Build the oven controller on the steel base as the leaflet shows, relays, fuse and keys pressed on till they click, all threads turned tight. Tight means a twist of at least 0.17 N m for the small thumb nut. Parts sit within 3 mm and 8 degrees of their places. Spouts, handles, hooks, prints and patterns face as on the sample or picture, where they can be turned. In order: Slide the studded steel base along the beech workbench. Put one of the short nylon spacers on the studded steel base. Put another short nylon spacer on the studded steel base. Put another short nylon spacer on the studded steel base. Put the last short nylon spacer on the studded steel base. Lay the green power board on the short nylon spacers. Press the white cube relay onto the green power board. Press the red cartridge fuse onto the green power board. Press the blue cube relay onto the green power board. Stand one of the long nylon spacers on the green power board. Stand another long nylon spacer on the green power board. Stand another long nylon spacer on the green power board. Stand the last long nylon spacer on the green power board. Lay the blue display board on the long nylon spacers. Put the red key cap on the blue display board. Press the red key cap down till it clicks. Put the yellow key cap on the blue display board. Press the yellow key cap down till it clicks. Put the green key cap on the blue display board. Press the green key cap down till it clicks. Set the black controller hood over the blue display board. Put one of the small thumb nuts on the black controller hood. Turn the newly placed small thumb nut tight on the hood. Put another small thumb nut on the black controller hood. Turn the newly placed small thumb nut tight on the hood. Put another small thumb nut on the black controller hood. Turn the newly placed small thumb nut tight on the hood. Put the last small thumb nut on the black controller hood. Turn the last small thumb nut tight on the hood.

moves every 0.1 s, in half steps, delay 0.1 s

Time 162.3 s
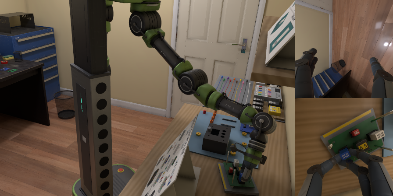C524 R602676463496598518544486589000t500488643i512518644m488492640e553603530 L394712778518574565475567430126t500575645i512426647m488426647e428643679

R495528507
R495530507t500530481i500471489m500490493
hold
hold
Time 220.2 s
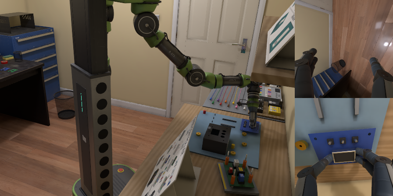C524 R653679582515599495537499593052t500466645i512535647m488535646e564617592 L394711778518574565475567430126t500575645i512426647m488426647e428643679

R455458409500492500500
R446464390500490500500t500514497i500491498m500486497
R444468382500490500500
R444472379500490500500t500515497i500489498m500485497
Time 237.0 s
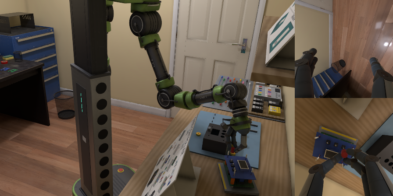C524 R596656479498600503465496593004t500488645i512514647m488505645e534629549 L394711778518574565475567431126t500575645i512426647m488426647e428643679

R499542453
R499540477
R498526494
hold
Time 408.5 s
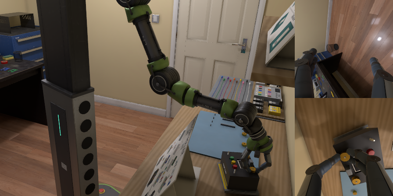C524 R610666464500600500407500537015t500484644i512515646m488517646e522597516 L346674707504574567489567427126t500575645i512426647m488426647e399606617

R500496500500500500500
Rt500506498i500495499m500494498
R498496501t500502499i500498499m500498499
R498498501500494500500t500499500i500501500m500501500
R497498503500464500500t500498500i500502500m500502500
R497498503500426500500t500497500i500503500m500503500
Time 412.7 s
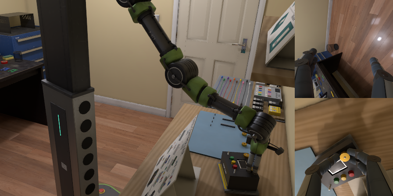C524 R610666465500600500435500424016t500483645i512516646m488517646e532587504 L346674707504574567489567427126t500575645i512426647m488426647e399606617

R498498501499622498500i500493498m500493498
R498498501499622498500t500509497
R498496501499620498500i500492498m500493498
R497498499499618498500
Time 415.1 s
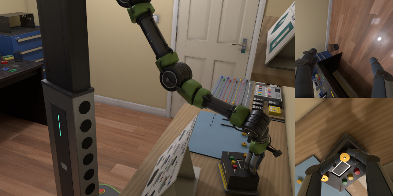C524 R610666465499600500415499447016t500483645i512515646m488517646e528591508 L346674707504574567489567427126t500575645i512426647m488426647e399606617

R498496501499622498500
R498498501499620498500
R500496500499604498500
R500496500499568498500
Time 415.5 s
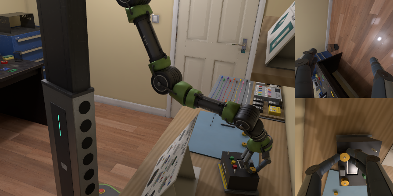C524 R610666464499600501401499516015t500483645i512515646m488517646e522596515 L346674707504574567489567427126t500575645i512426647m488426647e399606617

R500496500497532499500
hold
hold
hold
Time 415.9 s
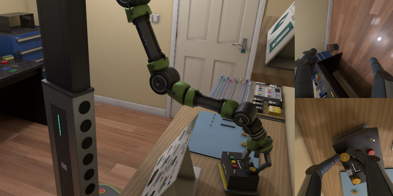C524 R610666464500600500407500537015t500484645i512515646m488517646e522597516 L345674707504574567489567427126t500575645i512426647m488426647e399606617

Rt500505499i500496499m500495499
R499496503500492500500t500501500i500499500m500499500
R499498503500460500500t500499500i500501500m500501500
R499498503500422500500t500498500i500502500m500502500
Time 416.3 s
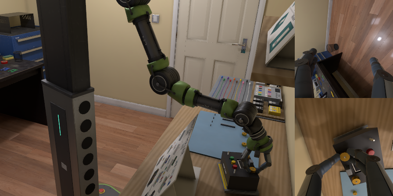C524 R610666465500600500405500531018t500482645i512516647m488518647e522597516 L345674707504574567489567427126t500575645i512426647m488426647e399606617

R499498503500394500500t500497499i500503499m500504499
R498498501502382499500m500503499
R498498501501380497500i500502500m500502500
R499498498501378497500i500501500
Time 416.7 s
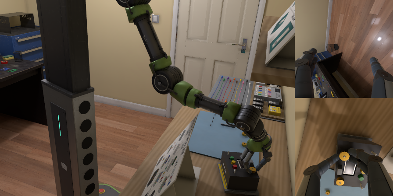C524 R610666465499600500406499466023t500479644i512519646m488521646e526593510 L345674707504574567489567427126t500575645i512426647m488426647e399606617

R498498501501378497500t500499501i500502501
R500496500502382499500t500501501i500497500m500498500
R499496503502416499500t500503501i500496500m500496500
R498496501500456500500t500504500i500495500m500496500
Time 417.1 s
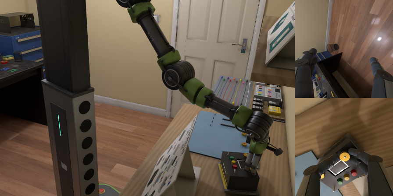C524 R610666465500600500448500414022t500480645i512518646m488520646e536582500 L346674707504574567489567427126t500575645i512426647m488426647e399606617

Rt500504500m500496500
R498498501500504500500t500501500i500499500m500499500
R498498501500538500500t500504498i500497498m500497499
R500498500500576500500t500508496i500494497m500494497
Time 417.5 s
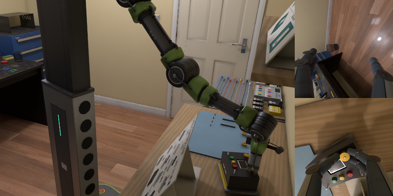C524 R610666465500600500449500414017t500483645i512516646m488518647e536582500 L346674707504574567489567427126t500575645i512426647m488426647e399606617

R500498500500608500500t500509496i500493497m500493497
R499498498500618500500m500493498
R497496499499622498500
R497496499499622498500
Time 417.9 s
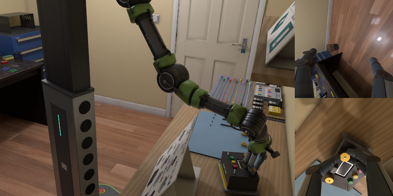C524 R610666465499600500407499464014t500484644i512515646m488517646e527592509 L346674707504574567489567427126t500575645i512426647m488426647e399606617

R497496499499620498500
R498496501499616498500
R500496500499586498500
hold
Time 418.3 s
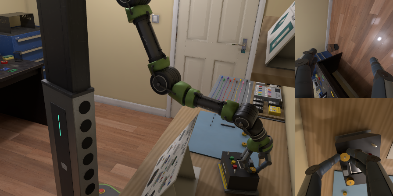C524 R610666464500600501405500530014t500484644i512515646m488517646e522596516 L346674707504574567489567427126t500575645i512426647m488426647e399606617

hold
R499496503498504501500
hold
hold
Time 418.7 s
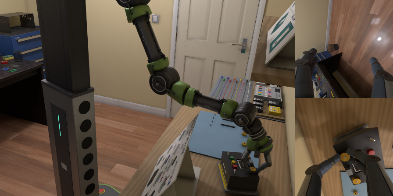C524 R610666464501600500407501537015t500484644i512515646m488517646e521597517 L346674707504574567489567427126t500575645i512426647m488426647e399606617

Rt500507498i500495499m500494498
R499496503500492500500t500503499i500498499m500497499
R497498503501460502500t500499500i500501500m500501500
R497498503501422502500t500498500i500502500m500502500
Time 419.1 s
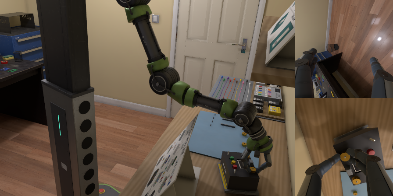C524 R610666464500600500405500531016t500483644i512516646m488517646e521597516 L345674707504574567489567427126t500575645i512426647m488426647e399606617

R497498503501394502500t500497500i500503500m500503500
R499498503502382499500m500503500
R498498501501380497500
R500498500501382497500t500498501i500498501m500497501
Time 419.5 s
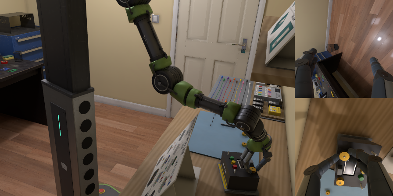C524 R610666465499600500406499466022t500480644i512519646m488520646e526593510 L345674707504574567489567427126t500575645i512426647m488426647e399606617

R500498500501416497500i500501500
R501498502i500501500m500495500
Rm500497500
R498500501500498500500t500510497i500491498m500492497
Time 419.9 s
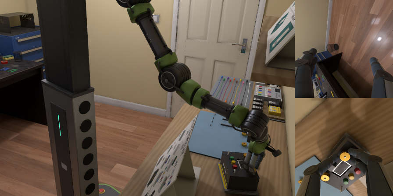C524 R610666465500600500424500434023t500479645i512519646m488518647e530588505 L346674707504574567489567427126t500575645i512426647m488426647e399606617

Rt500522491i500482494m500483493
R500500500500504500500t500529484i500476489m500476488
R500498500500528500500t500523487i500479491m500479490
R500498500500558500500t500518491i500483493m500483493
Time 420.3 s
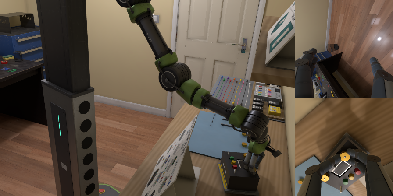C524 R610666465500600500422500437012t500485643i512515645m488514646e530589505 L346674707504574567489567427126t500575645i512426647m488426647e399606617

R500496500500580500500t500517493
R500496500500588500500t500519491i500482493m500482492
R499496498499590498500t500522489i500480492m500479491
R499498498499592498500t500525487i500478490m500477489
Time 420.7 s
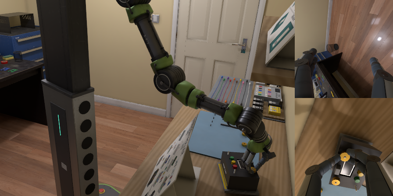C524 R610666465499600500402499481012t500485643i512514645m488515646e525594511 L345674707504574567489567427126t500575645i512426647m488426647e399606617

R500498500499592498500
R500496500499590498500
R500496500499566498500
hold
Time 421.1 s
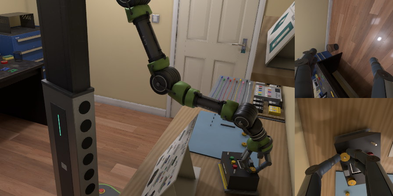C524 R610666464500600500405500532012t500485643i512514645m488515646e522597516 L345674707504574567489567427126t500575645i512426647m488426647e399606617

hold
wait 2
Rt500514494i500488495m500487495
R498498501t500501500i500499500m500499500
Rt500499500i500501500m500501500
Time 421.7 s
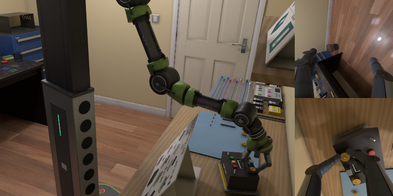C524 R610666464500600500407500536014t500484643i512515646m488516646e522597516 L345674707504574567489567427126t500575645i512426647m488426647e399606617

Rt500497500i500502500m500502500
R499498503t500497500i500503500m500502500
R499496503501492502500
R497498503501460502500t500500499m500501499
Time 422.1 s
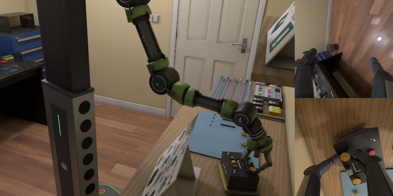C524 R610666464501600500407500536020t500481644i512518646m488519647e522597517 L345674707504574567489567427126t500575645i512426647m488426647e399606617

R496498501501424502500i500500499
R498498501500396500500t500501500
R500498500499382498500
R500498500501378497500
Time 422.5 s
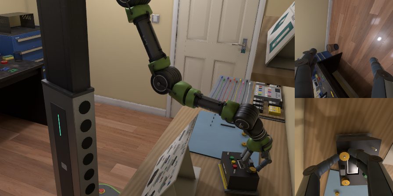C524 R610666465499600500401499484020t500481643i512518645m488519646e524594512 L345674707504574567489567427126t500575645i512426647m488426647e399606617

R500498500501382497500t500496502i500500501m500499501
R500496500501416497500t500495502i500503501m500497501
R499498503
R499500503500486500500t500499500i500501500m500501500
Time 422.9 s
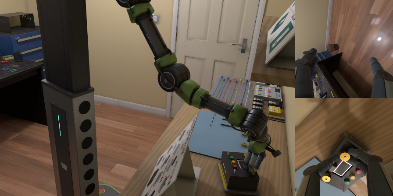C524 R610666465501600500424500435025t500477645i512520646m488518647e530588505 L346674707504574567489567427126t500575645i512426647m488426647e399606617

Rt500511496i500492498m500493497
Rt500523490i500482494m500484493
R498500501500506500500t500529486i500477491m500477490
R500498500500532500500t500521490i500481492m500480492
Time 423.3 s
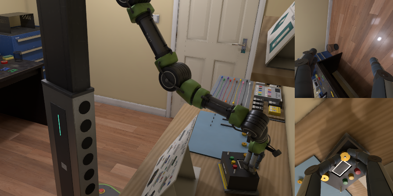C524 R610666465500600500424500434013t500485642i512516645m488516645e531588505 L345674707504574567489567427126t500575645i512426647m488426647e399606617

R499498498500564500500t500522490i500480492m500480492
R499498498500586500500t500523489i500479491m500479491
R499498498500592500500
R498498501501570497500t500523488i500482492m500478490
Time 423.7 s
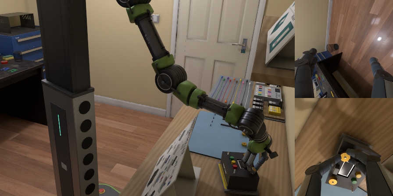C524 R610666465499600500404499471012t500486643i512514645m488516646e526593510 L346674707504574567489567427126t500575645i512426647m488426647e399606617

hold
hold
R499498503
hold
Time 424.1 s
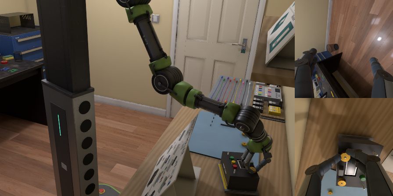C524 R610666465500600500401500487012t500486643i512514645m488516646e524594512 L346674707504574567489567427126t500575645i512426647m488426647e399606617

R499498503500504500500
R499498503500526500500
R498498501500546500500
R498498501500546500500
hold
